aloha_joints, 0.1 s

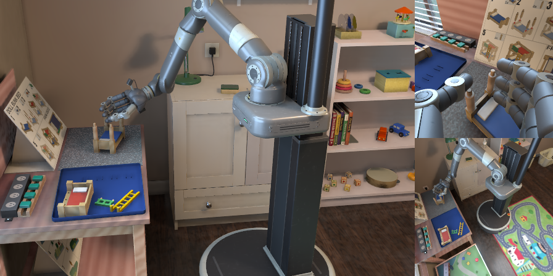R joints 69 56 16 104 72 63 -85, 604 -348 162, 89 29 -35, 31 -95 0, 35, tips 0 -30 176, 30 28 178, 0 28 178, -30 29 178. Torso joints 773. Base. Camera 736 1561 933, -25 -87 -42, -96 28 1
[1.200, 0.981, 0.286, 1.811, 1.265, 1.104, -1.488, 0.23, 0.000, -0.030, 0.176, 0.030, 0.028, 0.178, 0.000, 0.028, 0.178, -0.030, 0.029, 0.178, 0.773, 0.000, 0.000, 0.000]

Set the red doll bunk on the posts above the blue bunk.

[1.142, 0.874, 0.265, 1.878, 1.304, 1.019, -1.404, 0.52, 0.000, -0.056, 0.176, 0.030, 0.054, 0.178, 0.000, 0.054, 0.178, -0.030, 0.054, 0.178, 0.773, 0.000, 0.000, 0.000]
